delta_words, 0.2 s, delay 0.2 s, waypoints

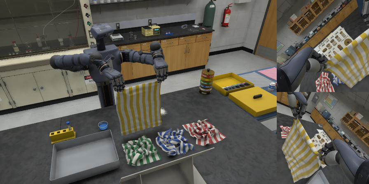R -130 515 884, 23 96 -18, 76 -29 -59, 0, tips 14 42 124, 21 59 125, 3 52 128, -13 48 122, -27 50 109. L 98 512 958, 4 96 -28, -14 29 95, 0, tips 15 -39 126, 20 -54 126, 3 -50 127, -12 -47 122, -28 -49 109. Base. Camera 899, -3 52 85, 100 5 0

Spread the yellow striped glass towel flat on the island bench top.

R left 3 down 22 away 4 ccw 1t503521490i499490496m502489494r500500500l500500500 L left 3 down 28 away 2 tipaway 0 open 1t503473489i499516494m501509496r500500500l500499500 B500500500
